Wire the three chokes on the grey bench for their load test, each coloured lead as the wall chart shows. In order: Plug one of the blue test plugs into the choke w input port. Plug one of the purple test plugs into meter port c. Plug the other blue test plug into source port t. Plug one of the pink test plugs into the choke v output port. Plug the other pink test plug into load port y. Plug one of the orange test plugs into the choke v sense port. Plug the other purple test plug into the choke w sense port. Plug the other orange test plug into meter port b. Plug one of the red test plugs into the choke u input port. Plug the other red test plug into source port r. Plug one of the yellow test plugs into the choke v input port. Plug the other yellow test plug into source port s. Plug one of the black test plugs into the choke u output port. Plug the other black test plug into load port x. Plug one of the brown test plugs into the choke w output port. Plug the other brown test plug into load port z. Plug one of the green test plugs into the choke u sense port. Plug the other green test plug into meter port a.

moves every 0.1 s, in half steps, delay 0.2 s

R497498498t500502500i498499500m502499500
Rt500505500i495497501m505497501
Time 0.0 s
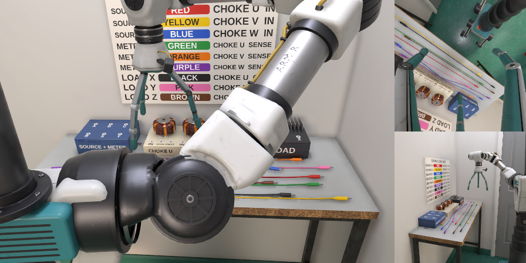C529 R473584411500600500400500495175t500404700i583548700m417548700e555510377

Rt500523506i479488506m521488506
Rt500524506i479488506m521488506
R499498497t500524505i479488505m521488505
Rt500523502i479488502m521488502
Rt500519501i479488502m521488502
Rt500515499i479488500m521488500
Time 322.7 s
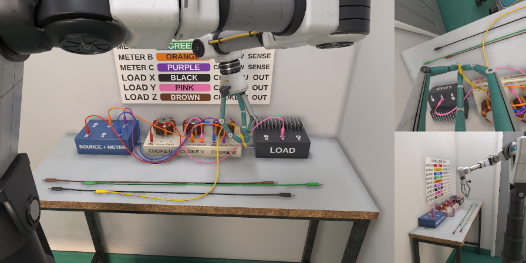C529 R525616449515597483444523580006t500489699i507504699m493504699e552517382

R391482542525538513500
R391482542526536511500
R391482542527536509500
R391484542527536509500
R397490541528538507500
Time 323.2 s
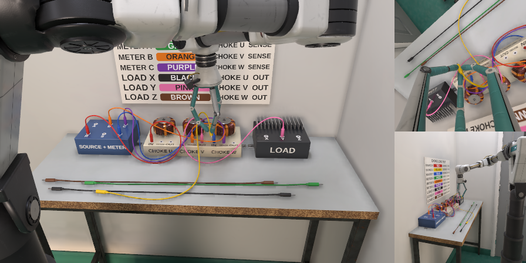C529 R503613459504600497465504594006t500489699i507504699m493504699e550519387

R406504540528538507500
R434534540527536505500
R460562539526534504500
R485570540522528502500
R496562542516520500500
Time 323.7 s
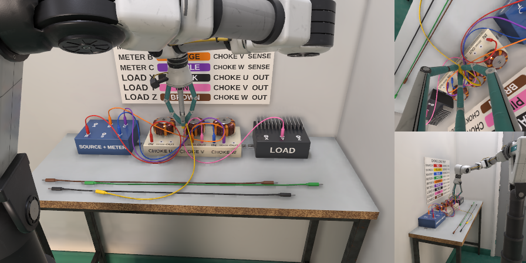C529 R482613470501599517493483598006t500489699i507504699m493504699e545526394

R500544539e484520516
R502526536504504500500
R500510523
R499504509
hold
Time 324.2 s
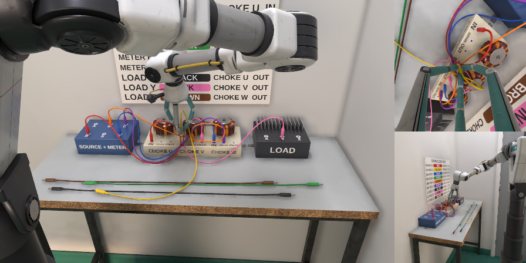C529 R481626480504596526507473596006t500489699i507504699m493504699e541533398

hold
hold
R498496499
hold
hold
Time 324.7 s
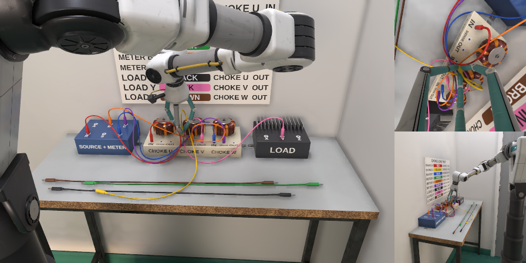C529 R481626481503596527507473596006t500489699i507504699m493504699e540533399

R487498495500500504500t500514495i482489492m518489492
R477500491500498507500t500515495i480488491m520488491
R474506489499498509500t500516494m521487490
R477512491500498507500
R487516495500498504500i480488490
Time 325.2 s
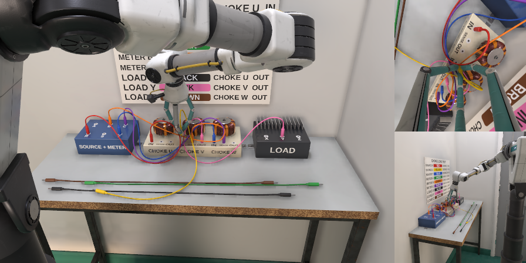C529 R479626481502596527507473596006t500489699i507504699m493504699e540533398

R497518498
R509512501
R517506503
R521500503
R520498502
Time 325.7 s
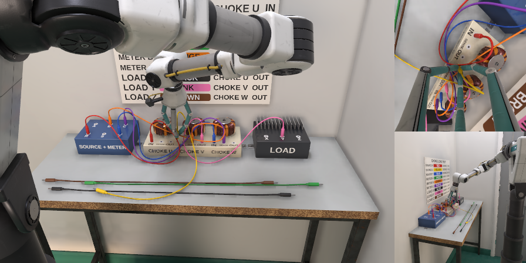C529 R477630481498596527507474596006t500489699i507504699m493504699e540535398

R513498501
hold
R502502501
R500504500
R500508500
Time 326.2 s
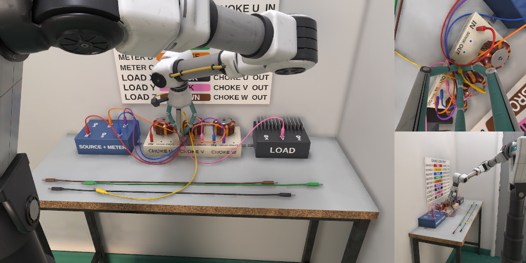C529 R481630482498596527507474596006t500489699i507504699m493504699e541534397

R499510497
R498510496
hold
hold
R498500496
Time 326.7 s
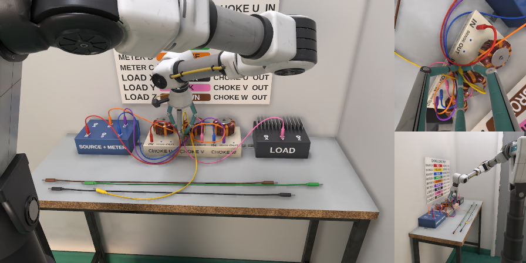C529 R481631482498596527507473596005t500490698i507505699m493505699e541534397

R498494496
R501492494
R501494494
R501498494
R500502496
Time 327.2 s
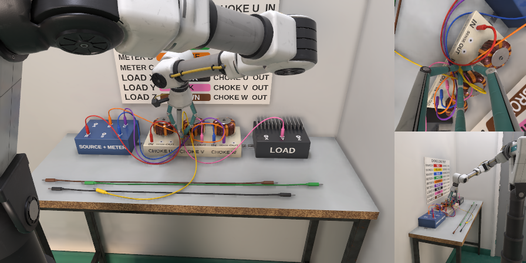C529 R481631482498596526507474596005t500489698i507505699m493505699e541534397

R499506497
R499510497
hold
hold
hold
